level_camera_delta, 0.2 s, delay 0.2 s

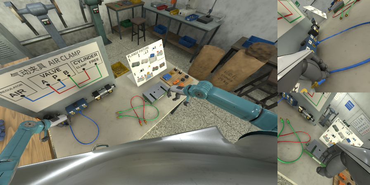R 230 553 336, 0 100 0, -58 0 81, 20, tips 15 29 124, 24 64 126, 6 64 125. L -521 700 194, -1 100 -2, -44 -3 -90, 0, tips 14 -38 125, 23 -46 124, 5 -48 126. Base. Camera 716, 0 83 56, 100 0 0

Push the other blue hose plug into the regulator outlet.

R500500500t500500500i500501500m500500500 L508500490500501500500t502485494i498505498m500508496 B500500500
